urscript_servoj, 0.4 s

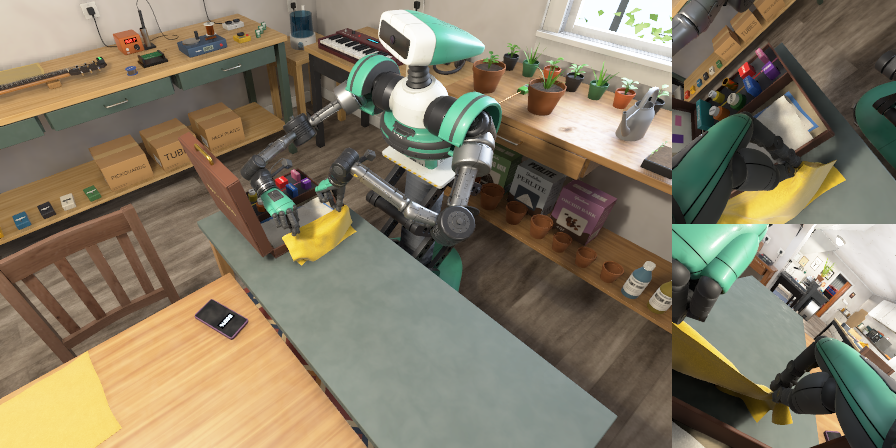R joints 67 26 -50 75 103 -68 -59, 570 6 885, 1 37 -93, 1 93 37, 0, tips 14 41 126, 23 49 125, 8 52 126, -10 43 56, -22 42 51. L joints 65 30 -54 114 76 -90 -20, 405 7 883, -1 18 -98, 2 98 18, 0, tips 14 -42 125, 27 -48 125, 9 -53 127, -10 -44 56, -22 -42 51. Torso joints 194. Base. Camera 998 778 1717, -44 -58 -68, -77 63 -4
servoj([1.1780, 0.4467, -0.8698, 1.3099, 1.7898, -1.1940, -1.0294]) # right
rq_move(255) # right
set_thumb([0.014, 0.041, 0.126]) # right
set_index([0.023, 0.049, 0.125]) # right
set_middle([0.008, 0.052, 0.126]) # right
set_ring([-0.010, 0.043, 0.056]) # right
set_little([-0.022, 0.042, 0.051]) # right
servoj([1.1348, 0.5241, -0.9476, 1.9880, 1.3341, -1.5764, -0.3446]) # left
rq_move(255) # left
set_thumb([0.014, -0.042, 0.125]) # left
set_index([0.027, -0.048, 0.125]) # left
set_middle([0.009, -0.053, 0.127]) # left
set_ring([-0.010, -0.044, 0.056]) # left
set_little([-0.022, -0.042, 0.051]) # left
set_torso([0.194])
set_base([0.000, 0.000, 0.0000])

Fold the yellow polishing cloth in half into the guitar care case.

servoj([1.1108, 0.4979, -0.8218, 1.2941, 1.8361, -1.2158, -1.1334]) # right
set_thumb([0.018, 0.067, 0.114]) # right
set_index([0.020, 0.038, 0.121]) # right
set_middle([0.005, 0.039, 0.119]) # right
set_ring([-0.011, 0.043, 0.056]) # right
set_little([-0.022, 0.041, 0.051]) # right
servoj([1.1384, 0.4286, -1.0237, 1.9233, 1.2493, -1.5491, -0.3169]) # left
set_thumb([0.018, -0.068, 0.114]) # left
set_index([0.020, -0.037, 0.120]) # left
set_middle([0.005, -0.039, 0.119]) # left
set_ring([-0.010, -0.043, 0.056]) # left
set_base([0.000, 0.000, -0.0001])
